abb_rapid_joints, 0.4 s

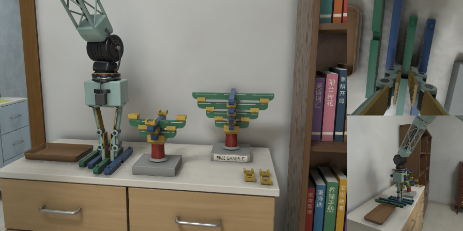R joints 18 45 99 1 36 -20, 795 -250 35, 1 1 -100, 1 -100 -1, 15. Torso joints 221. Camera -260 -678 378, 96 19 -19, 20 -98 -1
MoveAbsJ [18.3,44.9,99.1,0.8,35.7,-19.8], vmax, fine, tool0;
g_MoveTo 15.2;
Set_torso [221.2];

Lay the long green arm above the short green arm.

MoveAbsJ [18.1,42.1,98.3,0.0,39.4,-24.8], vmax, fine, tool0;
g_MoveTo 0.0;
